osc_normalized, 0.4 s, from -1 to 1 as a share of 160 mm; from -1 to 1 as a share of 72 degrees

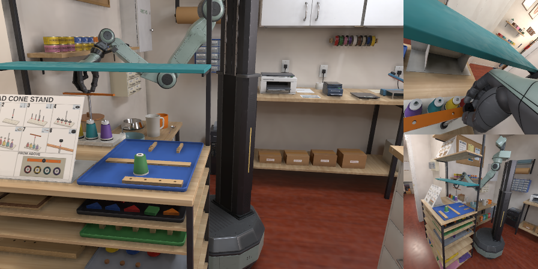R 678 -151 1095, 0 5 -100, 100 9 0, 17, tips 19 39 148, 32 74 150, 7 75 149, -13 51 68. Base. Camera 1096 1293 1327, -57 -76 -31, -80 60 0

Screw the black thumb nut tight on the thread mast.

[-0.003, -0.003, 0.002, 0.001, 0.001, -0.090, 0.99, 0.010, 0.051, -0.024, -0.004, -0.034, -0.011, -0.002, -0.032, -0.013, 0.000, 0.000, 0.000, 0.000, 0.000, 0.000]
